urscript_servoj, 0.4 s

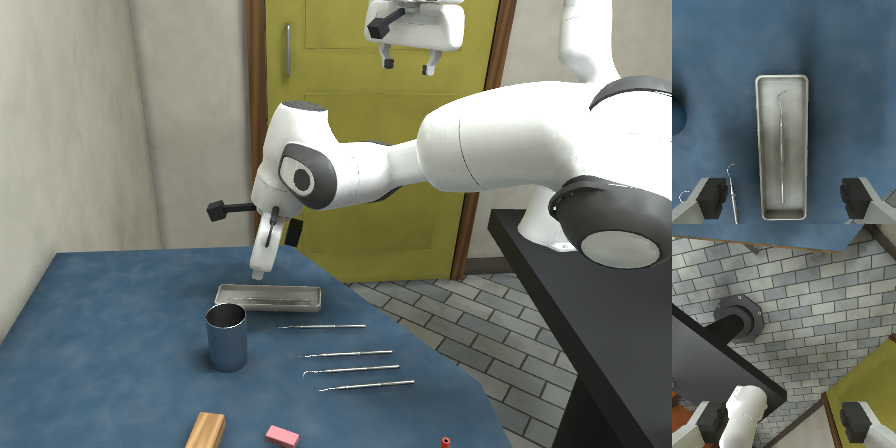R joints 81 -32 -51 120 -21 79 -184, 503 -203 391, 0 8 -100, 67 -74 -6, 80. L joints 2 56 38 73 -47 53 -134, 766 7 99, 25 -1 -97, -6 -100 0, 80. Camera 702 790 600, -7 -87 -48, -100 6 4
servoj([1.4218, -0.5555, -0.8899, 2.0893, -0.3629, 1.3821, -3.2152]) # right
rq_move(0) # right
servoj([0.0325, 0.9760, 0.6711, 1.2654, -0.8190, 0.9190, -2.3320]) # left
rq_move(0) # left

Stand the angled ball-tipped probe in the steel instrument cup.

servoj([0.1195, 1.1672, 0.6690, 0.9539, -0.7300, 1.1214, -2.4724]) # left
rq_move(201) # left
